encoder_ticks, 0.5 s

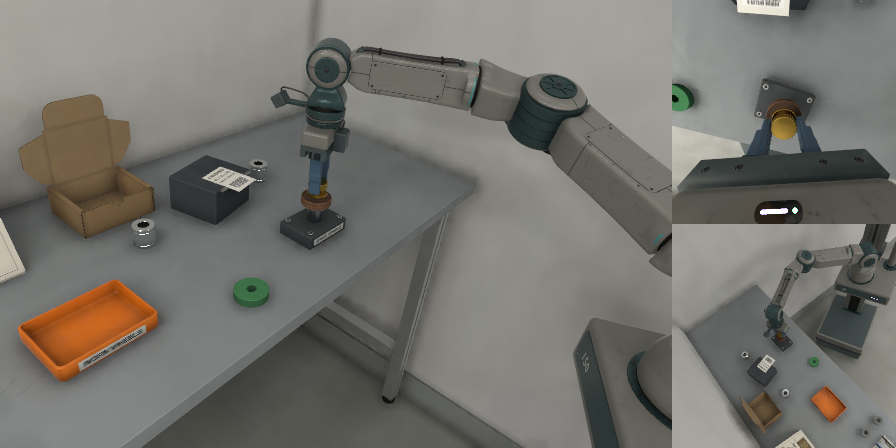R joints 53 74 81 61 -72 91 -171, 661 -269 110, -1 0 -100, -4 -100 0, 34. Torso joints 525. Camera 484 562 575, 13 -83 -54, -97 -23 12
2651,2894,2971,2738,1226,3081,99,34,525

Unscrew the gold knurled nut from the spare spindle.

2654,2967,3102,2735,1099,3158,86,25,525
